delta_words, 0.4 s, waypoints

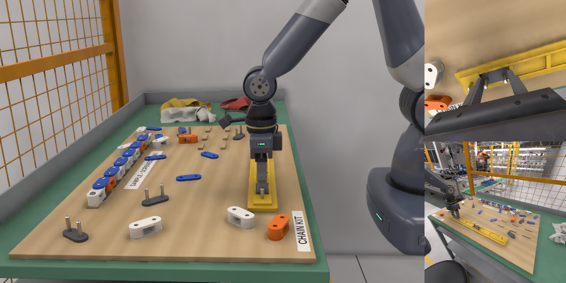R 95 374 913, 0 100 0, 11 0 99, 54. Base. Camera 422, -1 29 96, 100 5 0

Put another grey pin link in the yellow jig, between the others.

R up 7 tipaway 0 open 6 B500500500
